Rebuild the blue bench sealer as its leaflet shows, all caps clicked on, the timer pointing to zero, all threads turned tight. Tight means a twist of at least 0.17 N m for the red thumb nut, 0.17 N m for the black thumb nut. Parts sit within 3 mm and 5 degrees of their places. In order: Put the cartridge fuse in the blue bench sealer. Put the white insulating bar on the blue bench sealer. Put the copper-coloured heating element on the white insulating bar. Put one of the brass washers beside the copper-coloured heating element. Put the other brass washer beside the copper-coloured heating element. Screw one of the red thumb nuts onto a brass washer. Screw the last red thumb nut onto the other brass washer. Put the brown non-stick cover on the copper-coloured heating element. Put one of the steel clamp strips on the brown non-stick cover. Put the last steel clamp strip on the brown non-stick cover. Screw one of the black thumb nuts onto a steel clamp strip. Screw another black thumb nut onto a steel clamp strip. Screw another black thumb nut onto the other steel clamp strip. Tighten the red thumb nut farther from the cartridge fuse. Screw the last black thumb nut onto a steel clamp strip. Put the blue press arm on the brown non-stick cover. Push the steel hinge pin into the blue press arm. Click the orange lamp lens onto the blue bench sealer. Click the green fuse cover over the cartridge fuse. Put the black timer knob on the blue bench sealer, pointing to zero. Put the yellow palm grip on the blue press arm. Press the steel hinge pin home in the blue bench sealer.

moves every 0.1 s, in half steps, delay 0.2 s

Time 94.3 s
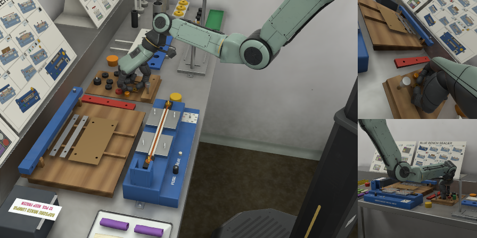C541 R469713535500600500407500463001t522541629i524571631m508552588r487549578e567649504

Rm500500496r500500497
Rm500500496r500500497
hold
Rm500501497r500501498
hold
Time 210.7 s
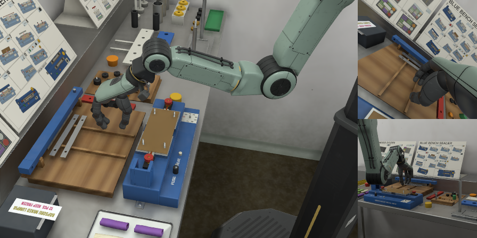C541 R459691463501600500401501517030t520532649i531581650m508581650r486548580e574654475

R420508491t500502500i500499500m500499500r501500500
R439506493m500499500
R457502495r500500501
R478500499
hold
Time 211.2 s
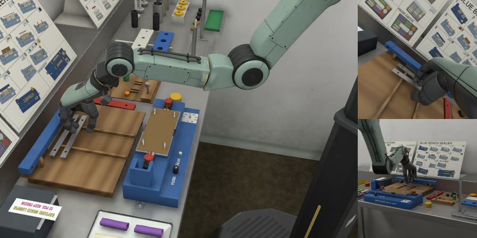C541 R437693461501600500401501516025t519534649i531579650m508578650r487548580e553645472

R500500500
hold
R500502500
R500512500
R498524500
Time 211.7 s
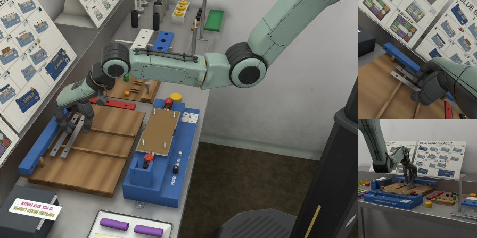C541 R435693460500600500401500516025t519534649i531578650m508578650r487548580e551643472

R498524500
R502514500
R512506499
R524506497
R530506497
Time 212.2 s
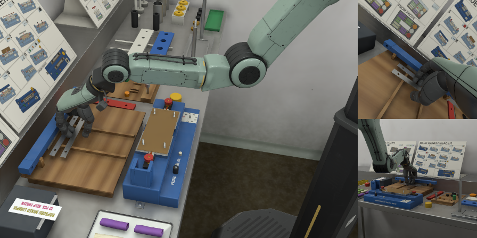C541 R435697460500600500401500516025t519534649i531578650m508578650r487548580e551643472

R528504497
R516496498
R504486500
R498480500
R498480502
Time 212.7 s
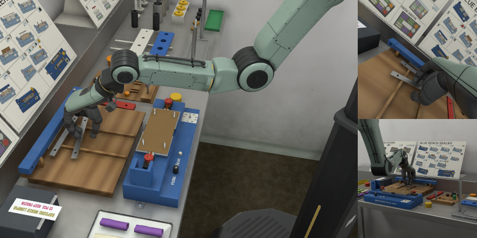C541 R441697460500600500401500516026t519534649i531579650m508579650r487548580e556647472

R498486502
R500494500
hold
hold
R490510503500486500500
R482522504500474502500
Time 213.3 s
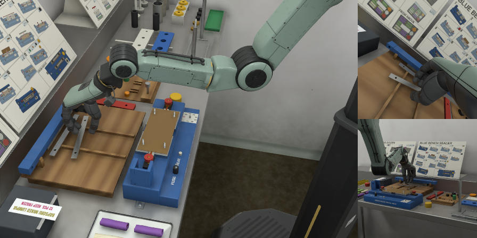C541 R440693460500600500401500516026t519534649i531579650m508579650r487548580e555646472

R486526504500480502500
R492524503500490500500
R498520502
R500516500
R502510500
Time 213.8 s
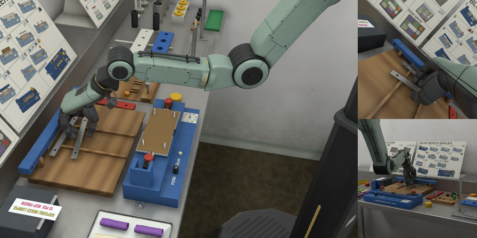C541 R437698460500600500400500502026t519534649i531579650m508579650r487548580e553645474

hold
hold
R500504500
Rt500503500i500497500m500498500
Rt500506500i500494500m500495500
R500502500i500494500
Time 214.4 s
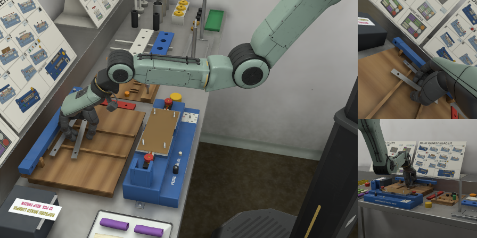C541 R437700461499600500400499502025t519534649i531579650m508578650r487548580e553645474

Rt500506500i500494500m500495500
Rt500506500i500494500m500495500
Rt500501500i500499500m500495500
Rt500505498i499497499m500499499
Rt501512496i499494498m499496498r500501497
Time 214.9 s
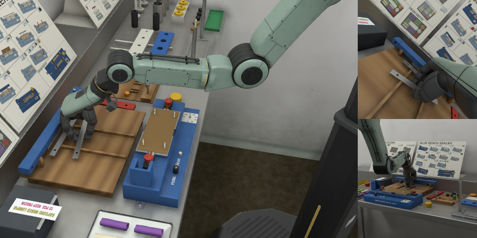C541 R437700461500600500400500502013t519539650i531572651m508572650r487548580e553645474

Rt502519493i498491496m499494496r500500496
Rt502519493i498490496m499492496
R500498500t502519494r500500497
R500490500r500500497
R502482500r500500497
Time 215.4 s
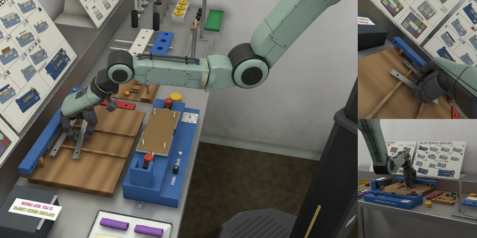C541 R437701461500600500400500502011t519541648i530571650m508571649r487548576e553645474

R506478499r500501497
R512478501500502500500t502518494r500501497
R530480503500504500500
R553482502500508500500r500501497
R575482504500510500500
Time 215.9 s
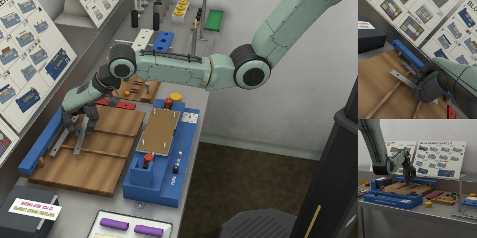C541 R439696461499600500400499503011t519541649i530571650m508571649r486549571e555646474

R589482504500512500500
R597484505500512500500r500501498
R599486505500512498500
R599488505500512498500
R599490505500510498500
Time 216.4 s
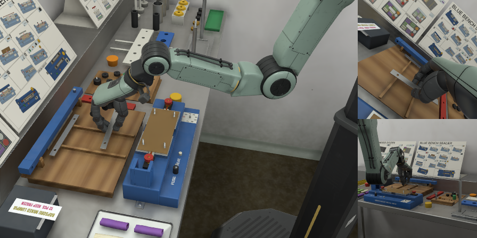C541 R459691461498600500401498512011t519541648i530571650m508571649r486551568e574654475

R601490505
R601490505502502496500
R595492505
R583494505500500498500
R565498505
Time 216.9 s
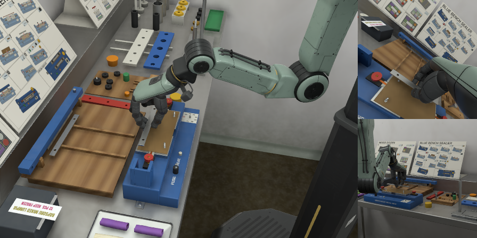C541 R490688462499600500402499519011t519541648i530571650m508571649r486551567e598659478

R547500503
R524500501
hold
hold
hold
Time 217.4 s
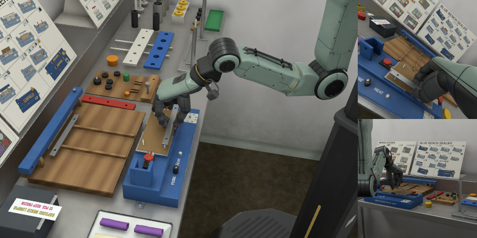C541 R503687463499600500402499519011t519541648i530571650m508571649r486551567e613659482

R500504500
R498508500
R498512500
R496512500498500500500
R496508500
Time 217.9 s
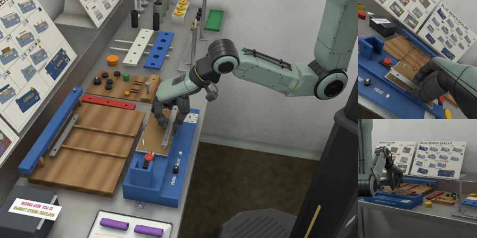C541 R502688463499600500402499519011t519541648i530571650m508571649r486551567e612659482

R498504500
R500502498
hold
R502500498t501518494i499490497r500501500
R504500498
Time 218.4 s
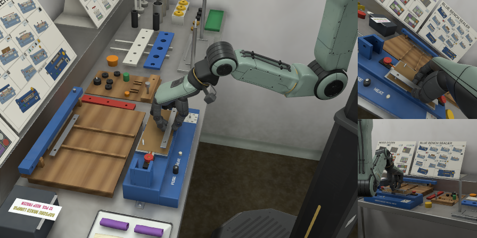C541 R502690463499600499402500519011t519541649i530571650m508571649r486551567e612659482

R504500500
R502502502
hold
R500500502
R498500502
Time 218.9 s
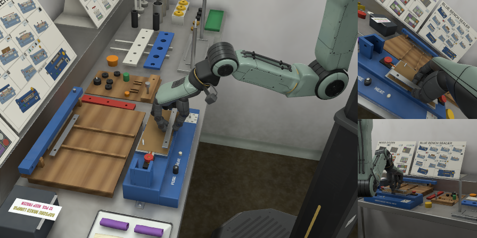C541 R502691463499600499402499519011t519541648i531571650m508572649r486552567e613658482

hold
R498500500
R498502498
R500506498
R502508500
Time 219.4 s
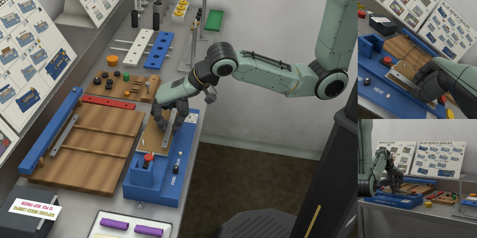C541 R502691463499600499402500519011t519541648i531571650m508571649r486552567e613658482

hold
hold
hold
Rt501509497i499495498m500496498
Rt499500500i500499500m500499500
Rt500499500i500501500m500501500
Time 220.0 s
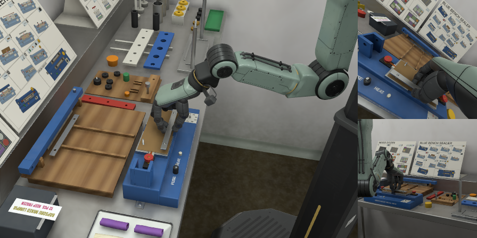C541 R502692463499600499402500519011t519541648i531571650m508571649r486552567e613658482

R500500500
Rt500500499i500501500m500501500
Rt500499500i500501500m500501500
Rt500495500i500505500m500505500r500500501
Ri500506499m500506500r500498505
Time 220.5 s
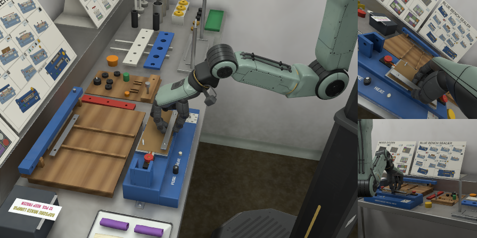C541 R502692463499600499402500519014t519539649i531573650m508573650r486552567e613658482

Rm500504500r500499506
Rr500499506
Rr500499506
Rt501499500r500498505
R500494500i499500500r500498505
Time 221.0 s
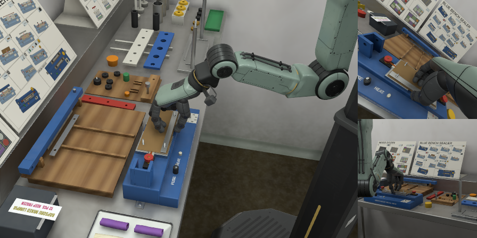C541 R502692463499600499402500519025t519535649i531579650m508578650r486551573e613658482

R500480500
R500472504
R503470510
R503478512
hold
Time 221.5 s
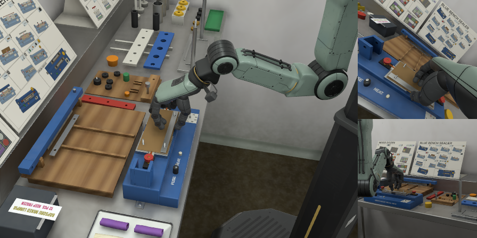C541 R502689463499600499402499519026t520534649i530579650m508578650r487548580e612659482

hold
hold
Rt505502500i501505501m500501501
Rt532515497i503527501m501516505r500499508
Rt555538483i504561491m501554503r498510539
Rt555558464i503574476m499577491r494560563
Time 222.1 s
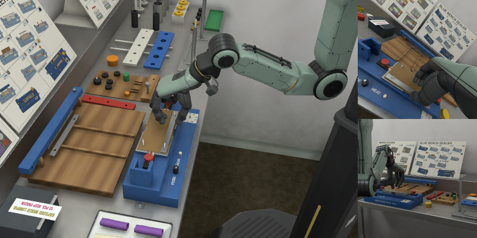C541 R503686464499600499402500519026t521534649i531580650m508579650r487548580e612659481

Rt526568449i501558471m497580471r491612537
Rt495556455m497549474r493613495
Rt486534472i499512490r497568472
Rt493512489i498500501m499503497
Rt498493506i492473521m499474516r500495504
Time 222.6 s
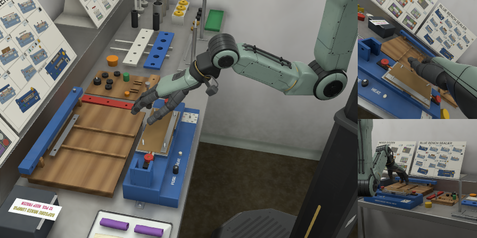C541 R503686464499600499402499519040t582610599i534664624m506674632r478650636e612659481

Rt493474516i488434532m499418519r503442526
Rt480458516i492408524m501385480r507391503
Rt465448503i497421507m503407449r509393456
Rt464454494i501453496m502458449r507438442
Rt476473493i500486497m501491476
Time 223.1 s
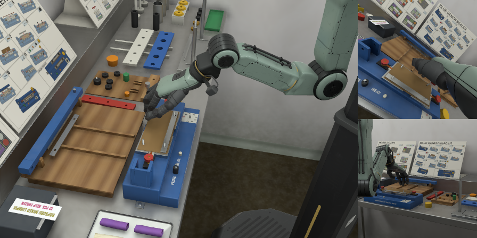C541 R503686464499600499402500519000t564599604i522606653m506595646r480610644e612659481

Rt488487496i500498499m501497492r500498489
Rt495497496i500498499m500500494r500499493
R488500499500500502500t498498497i500495499r500500494
R470500499i500497499
R449500498502500504500t499499499
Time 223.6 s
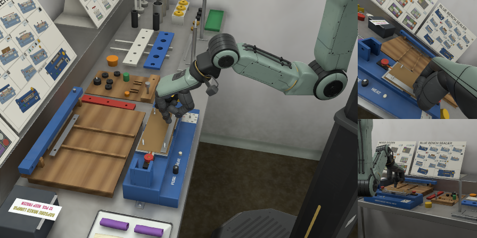C541 R503686464499600499402499519000t529555599i523562650m508552593r487548585e612659481

R427504498503500508500i500499500
R413506496501500508500
R403506495501500510500i500499500
R399506495501500510500
R399506495501500510500
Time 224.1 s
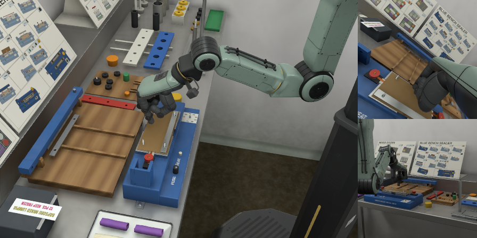C541 R487687464495600500402495519000t527553597i523558649m508553590r487548580e600659479

R399508495501502512500
R397508496503502512500
R397506496503500512500
R399506495501500512500
R403508497501500512500
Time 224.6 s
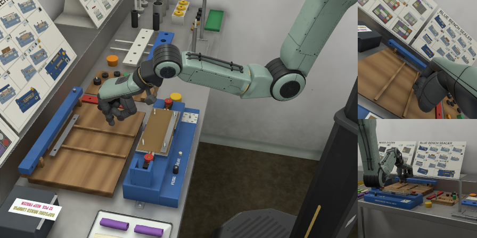C541 R458689464487599503403487520000t527553597i523558649m508553590r487548580e578655475

R409506496501500512500
R423502497501500510500
R441500499501500508500
R464500500501500506500
R486500500
